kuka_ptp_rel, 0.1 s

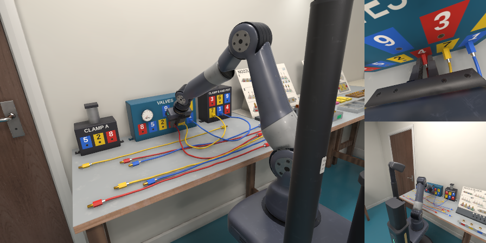R joints -15 30 88 -23 25 33, 627 116 53, 64 0 -77, 0 -100 0, 15. Torso joints 343. Base. Camera -255 509 398, 85 -42 -33, -47 -88 -7

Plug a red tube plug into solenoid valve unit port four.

PTP_REL {A1 -0.01, A2 0.15, A3 -0.19, A4 0.00, A5 0.04, A6 0.00}
GRIP(29.6)
SET_base({forward -0.3, left 0.0, turn_left 0.00})
